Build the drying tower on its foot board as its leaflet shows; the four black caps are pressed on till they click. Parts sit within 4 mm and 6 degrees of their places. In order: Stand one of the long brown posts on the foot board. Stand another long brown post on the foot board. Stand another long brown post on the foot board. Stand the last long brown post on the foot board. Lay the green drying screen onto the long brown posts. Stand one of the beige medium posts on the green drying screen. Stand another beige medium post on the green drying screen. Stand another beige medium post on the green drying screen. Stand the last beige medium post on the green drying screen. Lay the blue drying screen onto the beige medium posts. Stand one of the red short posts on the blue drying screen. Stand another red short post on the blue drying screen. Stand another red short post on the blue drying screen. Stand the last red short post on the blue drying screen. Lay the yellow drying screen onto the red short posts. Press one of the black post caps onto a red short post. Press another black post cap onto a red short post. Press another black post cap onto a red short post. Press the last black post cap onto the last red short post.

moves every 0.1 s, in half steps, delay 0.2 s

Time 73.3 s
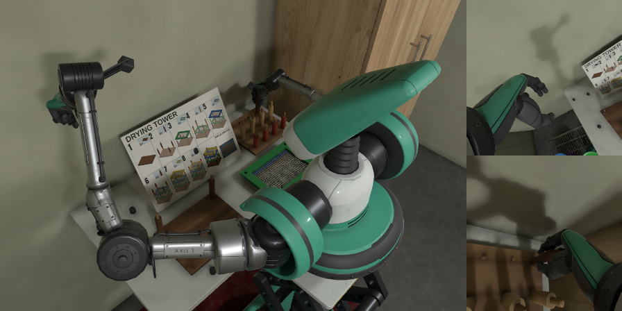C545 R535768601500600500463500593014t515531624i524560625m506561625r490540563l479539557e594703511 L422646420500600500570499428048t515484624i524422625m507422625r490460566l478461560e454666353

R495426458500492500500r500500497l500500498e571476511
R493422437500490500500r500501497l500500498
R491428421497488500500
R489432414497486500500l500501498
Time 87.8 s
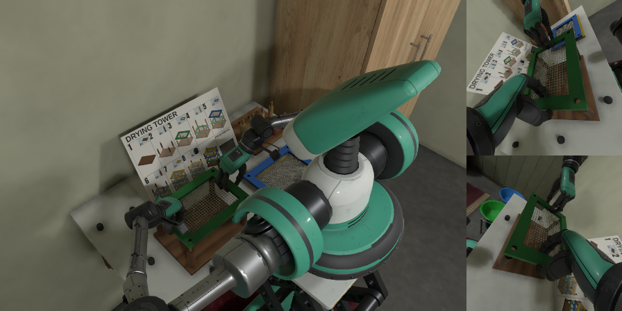C545 R505743461495600498416495446026t515526624i524565625m506568625r490542556l478541552e603705511 L464743421501600506464506407029t514476624i523435624m507428625r490457556l478458551e470675318

hold
R497510503501498501500 L497510500501496501500
R493518505 L496518499
R494522503501498501500 L496522499501496501500
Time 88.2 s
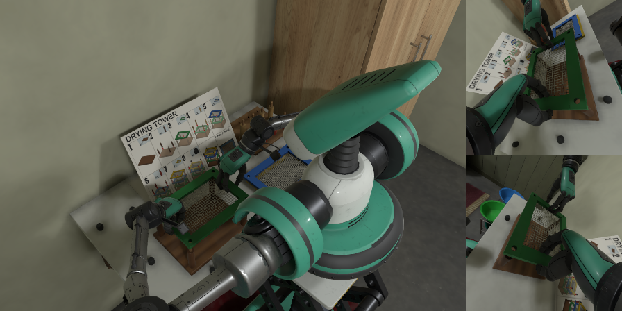C545 R505744461495600498416495446026t515526624i524565625m506568625r490542556l478541552e604705511 L464743421501600506464506407029t514476624i523435624m507428625r490457556l478458551e470675318

R497522500 L499520499
R500520500 L499520499t506483496
R501520501 L500518500
R501520501 L500518500
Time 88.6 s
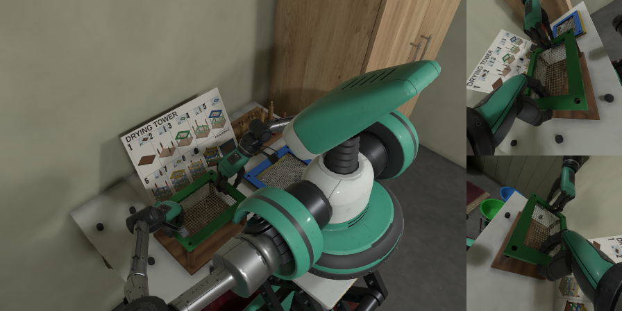C545 R504748461494600498417494445026t515526624i524565625m506568625r490542556l478541552e603707510 L463747421500600506466506406029t515476624i523435624m507428625r490457556l478458551e470676318

R501520499 L501520499
R501520499 L499520499
R501518499 L499518499
R500512500 L500512500
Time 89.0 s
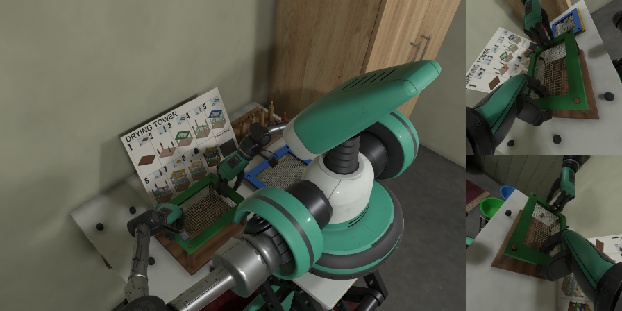C545 R504751461494600498417494445026t515526624i524565625m506568625r490542556l478541552e604708509 L463750421500600506466506406029t515476624i523435624m507428626r490457556l478458551e469677319

hold
hold
Rt501509498i499496499m500495498 Lt503492498i500502499m499507498
Rt501500500i500499500m500499500 Lt501500500i500500501m500501500
Rt500499500i500501500m500501500 Lt500501500i500499500m500499500
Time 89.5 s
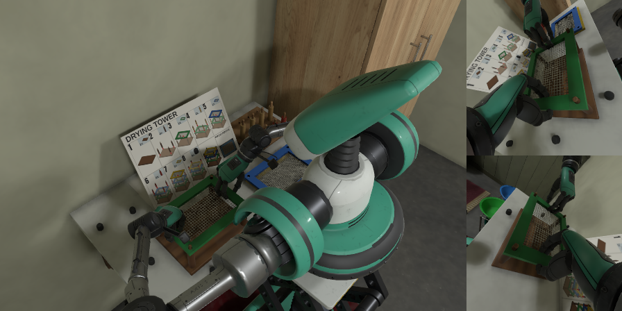C545 R504753461494600498417494445026t515526624i524565625m506568625r490542556l478541552e604709509 L463752421500600507466506406029t515476624i523435624m507428625r490457556l478458551e469678319

Rt500499500i500502500m500502500 Lt500501500i500498500m500498500
Rt500498500i500503500m500502500 Lt500501500i500497500m500498500
Rt500498500i500503500m500503500 Lt501502500i500497500m500497500
Rt500492500i500512500m500509500r500500503l500499502 Lt501509500i500489501m500491500r500502503l500501503
Ri500514500m500510500r500499504l501497503 Li500485501m499489500r500503504
R500504500i500513500m500509499r500498507l501498505 Li500485500m499490499r500500505l501502506
Ri500505500 Li500489500m499499500r500500504l501501503
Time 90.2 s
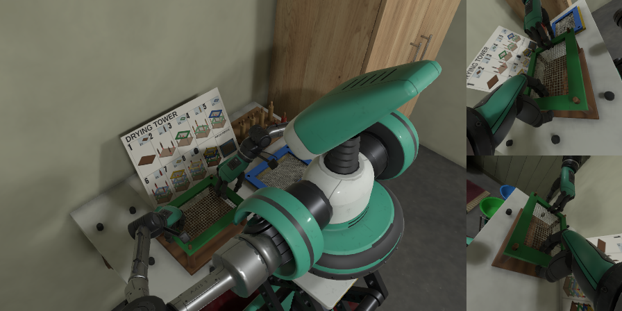C545 R504753461494600498417494445036t515521624i524570625m506574625r490542557l478541552e604709509 L463752421500600507466506406040t515481624i523430625m507423625r490458557l478459551e469678319

Ri500499500m500503500r500500504 Li500496500m500503500r500500502
Ri500497500m500498500r500500502l500500502 Li500503500r500500502l500500502
Ri500496500m500496500r500500502 Li500505500m500503500r500500502
Rm500496500l500500502 Lr500500502
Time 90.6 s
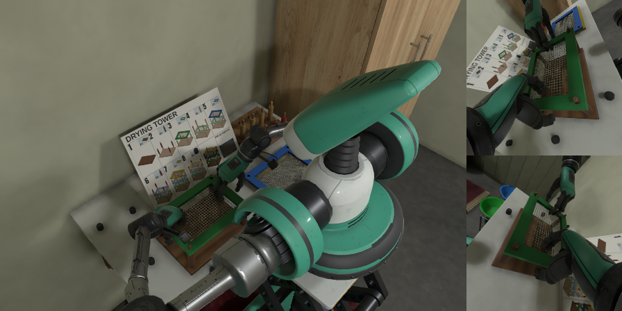C545 R504754461494600498417494445051t515516624i524581625m506582625r490540564l479539557e604709509 L463752421500600506466506406057t515487624i523414625m506416625r490459562l479460556e469678319

Ri500497500r500500501 Lm500502500r500500502l500500502
hold
Lr500501501l501500501
R501492499t500505500i500495500m500496500 L500492500t500498500i500501500r500501501
R503472500 L499476499t500492500i500504500m500503500r500500499l501500499
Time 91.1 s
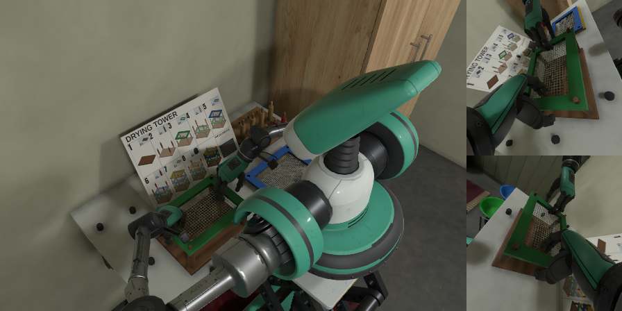C545 R504754461494600498417494445048t515515624i524578625m506578625r490540566l478539559e604709509 L463752421500600507466506406053t515487624i523419625m506420625r490459565l478460559e469678319

R503450511500502500500i500496500m500496500 L486462495t501485499i500507500m500507499r500500497l500500497
R506438529500506500500t500501500i500499500m500500501 L463462490t501482497i499509499m500509498
R510446555501512499500t501507500i500497500m500497500r500500499l501500499 L436478485t499505500i500499500m500498500r500500502l500500501
R514472583500518497500t500500501i500500501m501500500r500500501l501500500 L417504478m500495501r500500502l500501502
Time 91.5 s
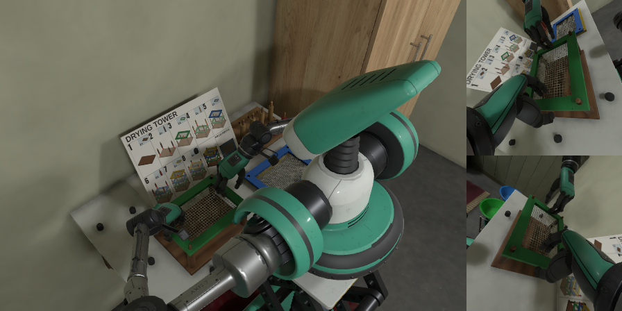C545 R504748462494600498416494446039t515520624i524573625m506574625r490540566l478539559e604707510 L462748421500600507466506406042t516480624i523423625m506423625r490460564l479460558e470676318

R516494601499522499500t500506499i500496500m500496499r500500499l501500499 L407522478r500500502l500500502
R517504610499524499500t500498500i500501500m500499500r500500501l500500501 L403528476r500500501l500500501
R519504610500524497500 L405526476499500501500
R519502610500524497500i500502500 L413526477
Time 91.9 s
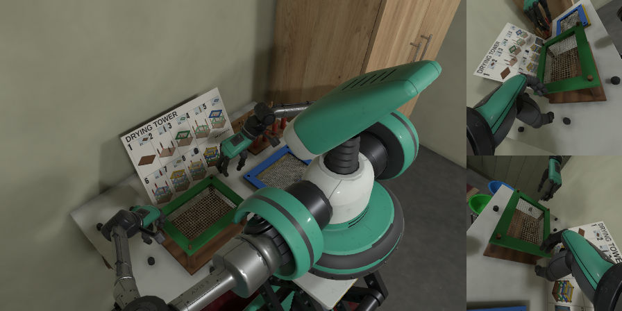C545 R506740478495600499410495456034t515523624i524571626m507573625r490540566l479539559e611701512 L446747416501600507466507406046t515483624i523422625m506422625r490460565l478461559e469677319

R518502608500524497500e524476503 L427522482
R518502608501524499500m500501500 L443518486
R518502608501524499500 L463512490
R521504608500524497500 L484506494
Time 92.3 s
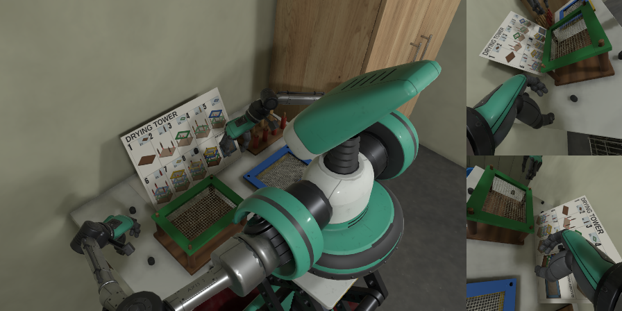C545 R509741501497600499404497472036t515521624i524572625m506572625r490540566l478539560e617698512 L428751411501600507466507406048t514484624i523422625m506422625r490460566l478461559e466682323

R519502610500524497500
R519502610501524499500
R518502608501524499500
R518502608501524499500
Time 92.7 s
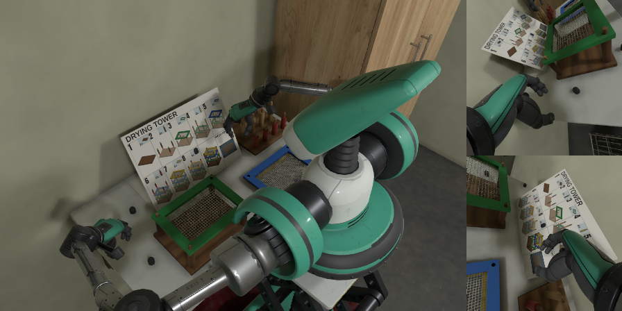C545 R512741521498600499401498487036t515521624i524572625m506573625r490540566l478539560e619696513 L423753410500600507466506406048t514484624i523422625m506422625r490460566l478461559e465683325

R516508604501524499500
R516516596501522499500 L500502500
R513528574501516499500
R508540542501508499500
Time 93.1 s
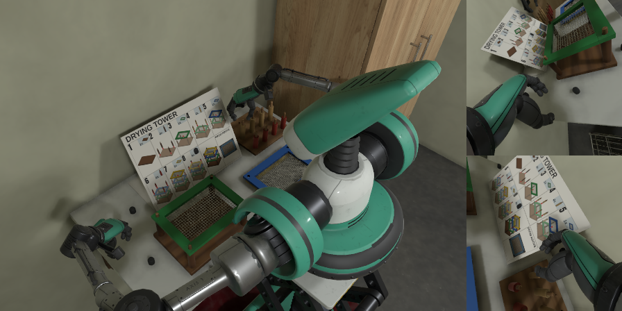C545 R515742547499600499400499506036t515521624i524572625m506573625r490540566l478539560e616696513 L423753410500600506466506406048t514484624i523422625m506422625r490460566l478461559e465683325

R504538517503504500500e494502500
R500522503
hold
R500502497500500500500
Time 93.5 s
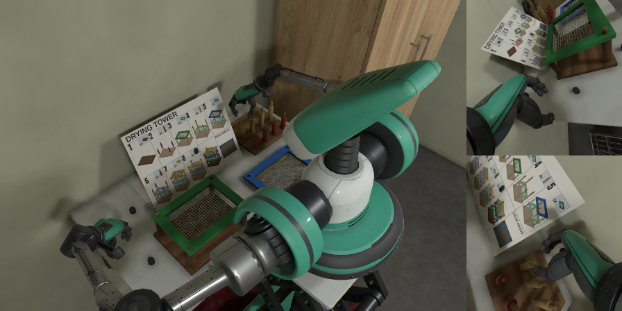C545 R517748557500600500401500514036t515521624i524572625m506573625r490540566l478539560e612697513 L423753410500600506466506406048t514484624i523422625m506422625r490460566l478461559e465683325

hold
R500510500
R504526498
R506542497
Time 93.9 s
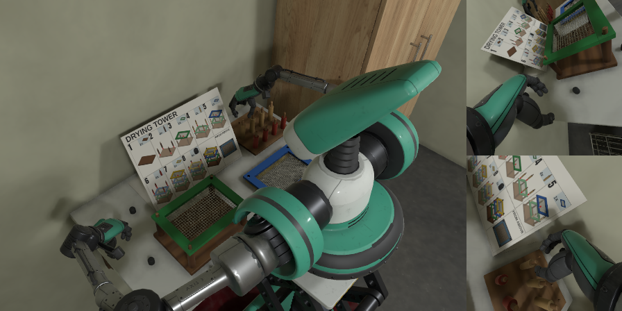C545 R517749557500600500401500515036t515521624i524572625m506573625r490540566l478539560e613697513 L423753410500600506466506406048t514484624i523422625m506422625r490460566l478461559e465683325

R506554497
R503560500
R503562500
R500556500
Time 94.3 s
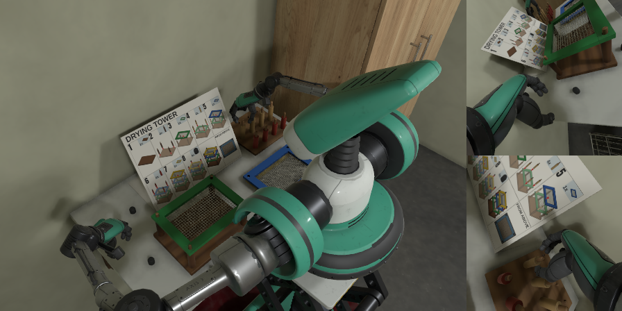C545 R518758557500600500401500514036t515521624i524572625m506573625r490540566l478539560e612700512 L423753410500600506466506406048t514484624i523422625m506422625r490460566l478461559e465683325

R500550500
R500534500
R500516500
hold
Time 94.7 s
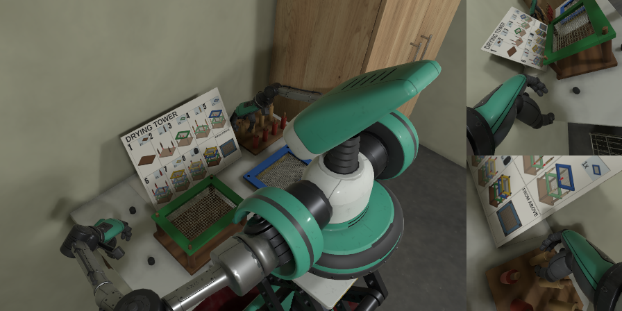C545 R518769557500600500401500514036t515521624i524572625m506573625r490540566l478539560e610704511 L423753410500600506466506406048t514484624i523422625m506422625r490460566l478461559e465683325

R501502499
hold
Rt500506500i500494500m500495500
Rt500511500i500488500m500489500
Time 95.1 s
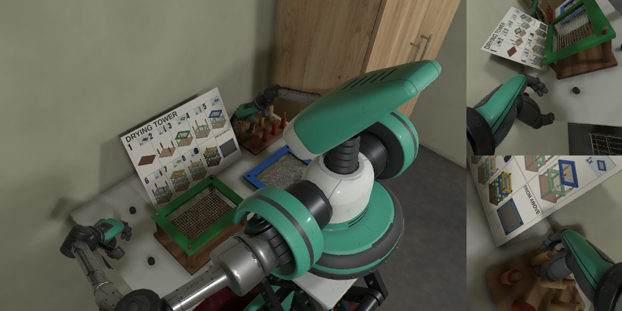C545 R518770557500600500401500514036t515521624i524572625m506573625r490540566l478539560e610705510 L423753410500600506466506406048t514484624i523422625m506422625r490460566l478461559e465683325

Rt500512500i500488500m500489500
Rt500503499i500498499m500499499r500500499
Rt500507498i499497499m500498499r500500498l500500498
Rt501513496i499495498m500495498r500500497l501500497
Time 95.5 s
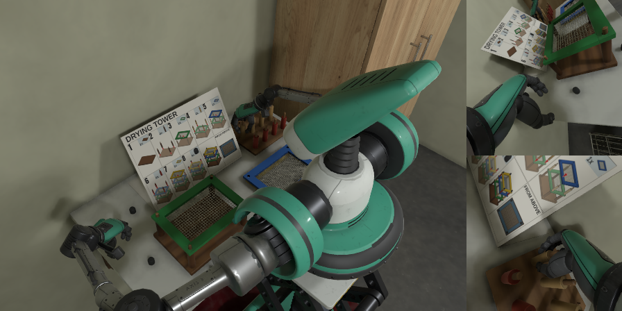C545 R518770557500600500401500514017t515531625i524562626m506563625r490540566l478539560e610705510 L423753410500600506466506406048t514484624i523422625m506422625r490460566l478461559e465683325

R500490500t501512497i499493498r500500497
R500468500t501508498i499495499r500500497l501501497
R498440496r500500497
R494418489r500500497l501501498e519464512
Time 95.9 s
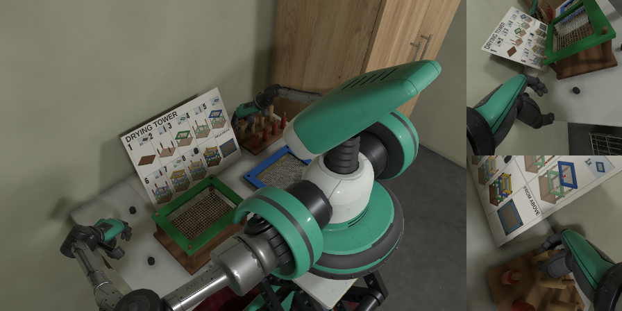C545 R518768557500600500401500514015t515533624i524562625m507563625r490540563l479539557e610705511 L423753410500600506466506406048t514484624i523422625m506422625r490460566l478461559e465683325

R486406477r500500497l500500498e519458512
R478400461t500509497i499494498l500500498
R468408446t500511497m499494498r500501497l500500498
R459426433t501512496i499493497l500501498
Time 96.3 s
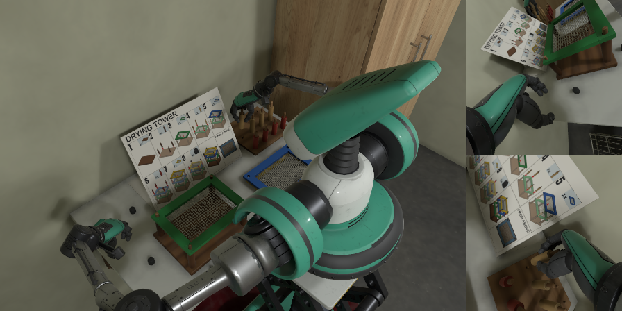C545 R516750554500600501401500515015t516532624i523562625m507563625r490540560l479540554e613698513 L423753410500600506466506406048t514484624i523422625m506422625r490460566l478461559e465683325

R449446419497500500500t501513496i499493498m500493497
R442464409t501514496r500501499l500501499
R440480405m500493497l500501499
R440488402
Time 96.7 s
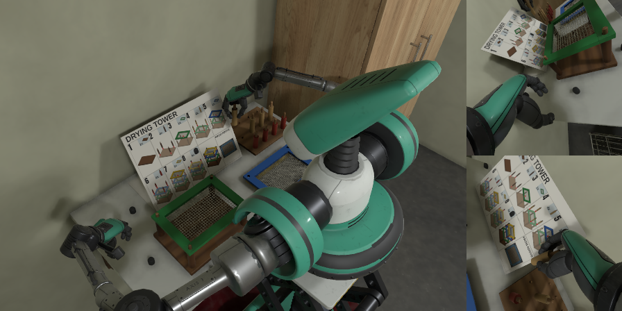C545 R507736539500600500401500515014t515533624i523561625m506563625r490541557l478541552e613694514 L423753410500600506466506406048t514484624i523422625m506422625r490460566l478461559e465683325

R439492401r499501499e453500504
R439494401
R439494404500498500500
R439494404
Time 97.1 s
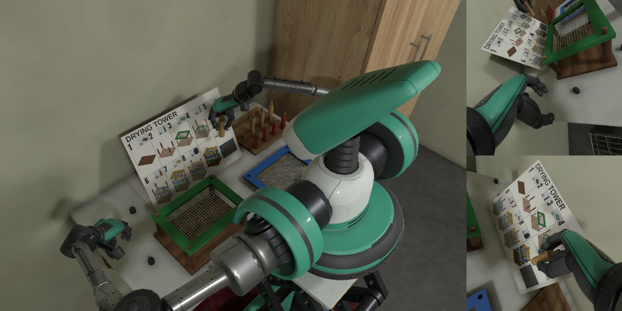C545 R495733518500600500401500515014t515533624i524561625m506563625r490542556l478542551e605695514 L423753410500600506466506406048t514484624i523422625m506422625r490460566l478461559e465683325

R437492402
R440492402500500500500
R440494402
R440492402e418494480
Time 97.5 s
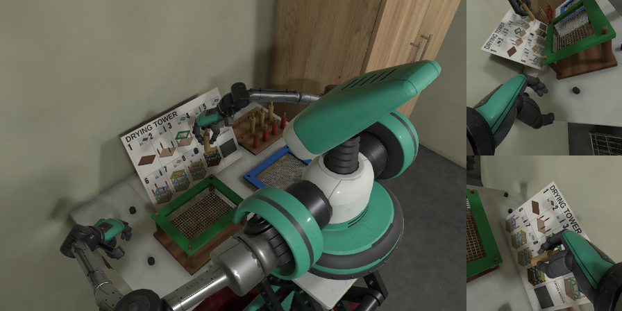C545 R483731497500600500401500514014t515533624i524561625m506563625r489542556l478542551e591697513 L423753410500600506466506406048t514484624i523422625m506422625r490460566l478461559e465683325

R437492402e415490474
R439492404e416490467
R439494404
R440492402
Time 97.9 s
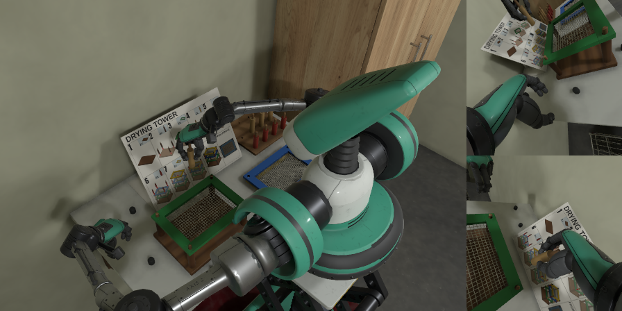C545 R471729477500600500401500514014t515533624i524561625m506563625r489542556l478542551e574697507 L423753410500600506466506406048t514484624i523422625m506422625r490460566l478461559e465684325

R440494402
R439492404
R440494405500500500500e425476437
R443498408e431454442
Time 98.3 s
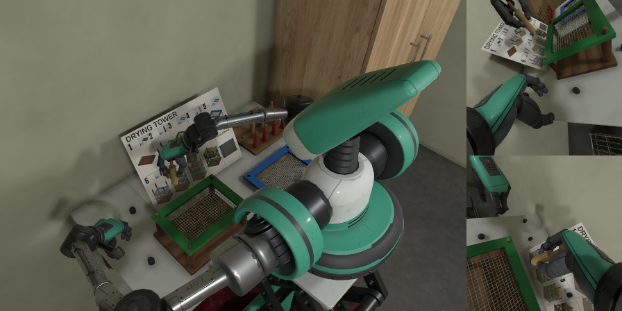C545 R458727456500600500401500514014t515533624i524561625m506563625r489542556l478542551e558696497 L423753410500600506466506406048t514484624i523422625m506422625r490460566l478461559e465683325

R454510423e447448454
R471528452e469462472
R486530479e485478487
R497518494
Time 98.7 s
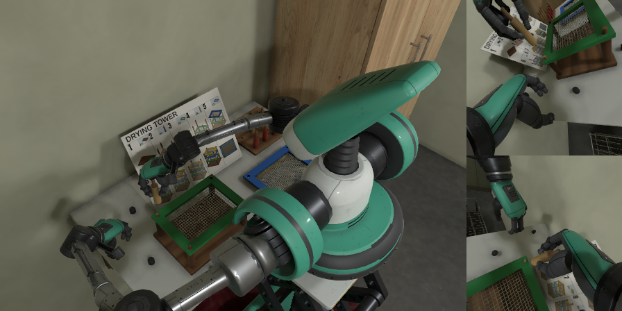C545 R448728438501600500401501514014t515533624i524561625m506563625r489542556l478542551e544689484 L423753409500600506466506406048t514484624i523422625m506422625r490460566l478461559e465684325

hold
hold
hold
R500512500500500503500
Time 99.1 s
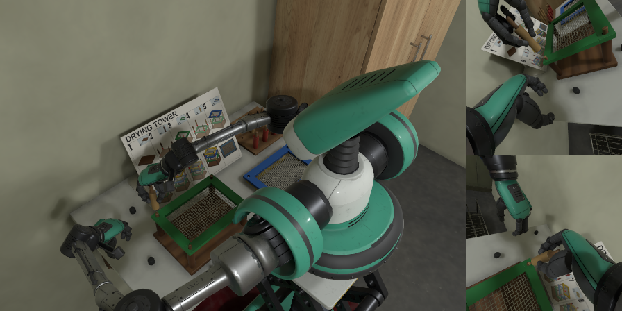C545 R447731436500600500401500515014t515533624i524561625m506563625r489542556l478542551e542687482 L423753410500600506466506406048t514484624i523422625m506422625r490460566l478461559e465683325

R501522501
R501528501500500503500
R503528500500500503500
R503526500
